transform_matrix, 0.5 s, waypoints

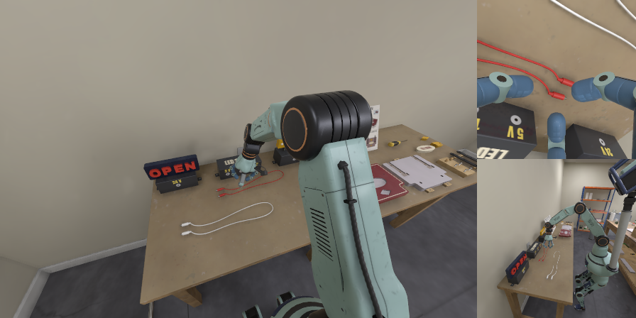R 506 28 131, -3 23 -97, -9 97 23, 36, tips 0 -31 135, 20 12 133, -21 12 133. Base. Camera 52 184 709, 70 -23 -67, -31 -95 0
matrix: -0.996 -0.085 -0.030 0.506 -0.090 0.968 0.232 0.028 0.009 0.234 -0.972 0.131; gripper: 0.036; thumb: 0.000 -0.031 0.135; index: 0.020 0.012 0.133; middle: -0.021 0.012 0.133
base: 0.000 0.000 0.000

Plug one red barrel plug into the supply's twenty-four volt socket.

matrix: -0.993 -0.115 -0.038 0.549 -0.121 0.943 0.311 0.077 0.000 0.314 -0.950 0.086; gripper: 0.024; thumb: 0.000 -0.022 0.133; index: 0.017 0.010 0.133; middle: -0.017 0.010 0.133
